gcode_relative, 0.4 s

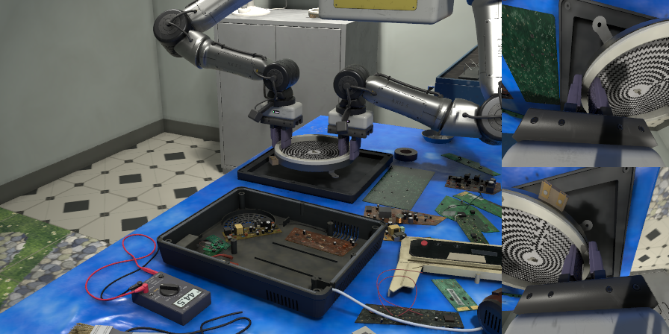R 245 -171 86, 0 0 -100, 1 -100 0, 15. L 242 13 87, 0 0 -100, 1 -100 0, 15. Camera 1427 479 566, -78 -49 -38, -52 85 -3

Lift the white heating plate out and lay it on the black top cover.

T1 G91 G1 X-29.4 Y-10.0 Z-34.3 A0.0 B0.0 C0.0 S0.0
T2 G91 G1 X-29.4 Y-10.0 Z-34.2 A0.0 B0.0 C0.0 S0.0
